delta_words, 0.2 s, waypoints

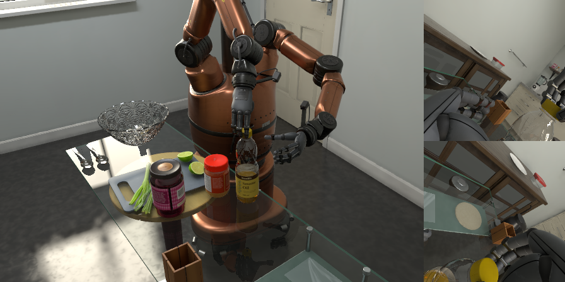R 67 476 903, 0 100 0, -24 0 -97, 23, tips 13 21 104, 18 58 106, 3 56 105, -10 50 102. L 144 537 925, -99 0 -13, -13 0 99, 81, tips 13 10 103, 18 -89 104, 3 -89 105, -11 -90 102. Camera 1445, -2 49 87, 100 5 0

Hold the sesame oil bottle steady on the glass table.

R left 1 close 14t502522492i499485495m501493497r500500500 L left 17 down 33 near 6 tipaway 1
